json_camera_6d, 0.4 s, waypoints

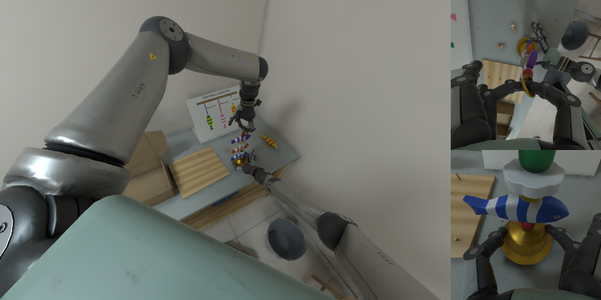R 94 67 937, -41 -30 86, 84 -48 24, 63, tips 0 -42 146, 23 103 128, 0 39 147, -23 103 128. L 89 -100 739, -1 62 78, 62 61 -48, 0, tips 0 10 128, 23 -78 145, 0 -2 129, -23 -78 145. Base. Head 23 52. Camera 809, 0 -62 -79
{"right": {"position": [0.094, 0.067, 0.937], "rotation": [-0.347, -0.822, -0.451, 0.842, -0.485, 0.236], "gripper": 0.063, "thumb": [0.000, -0.042, 0.146], "index": [0.023, 0.103, 0.128], "middle": [0.000, 0.039, 0.147], "ring": [-0.023, 0.103, 0.128]}, "left": {"position": [0.089, -0.100, 0.739], "rotation": [0.781, -0.485, 0.393, 0.624, 0.615, -0.482], "gripper": 0.000, "thumb": [0.000, 0.010, 0.128], "index": [0.023, -0.078, 0.145], "middle": [0.000, -0.002, 0.129], "ring": [-0.023, -0.078, 0.145]}, "base": [0.000, 0.000, 0.000], "head": [0.399, 0.901]}

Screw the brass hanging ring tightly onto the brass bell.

{"right": {"position": [0.094, 0.070, 0.940], "rotation": [-0.349, -0.822, -0.450, 0.842, -0.486, 0.236], "gripper": 0.049, "thumb": [0.000, -0.036, 0.145], "index": [0.023, 0.103, 0.128], "middle": [0.000, 0.029, 0.146], "ring": [-0.023, 0.103, 0.128]}, "left": {"position": [0.089, -0.099, 0.740], "rotation": [0.780, -0.486, 0.394, 0.625, 0.614, -0.481], "gripper": 0.000, "thumb": [0.000, -0.002, 0.121], "index": [0.023, -0.078, 0.145], "middle": [0.000, 0.015, 0.117], "ring": [-0.023, -0.078, 0.145]}, "base": [0.000, 0.000, 0.000], "head": [0.399, 0.900]}
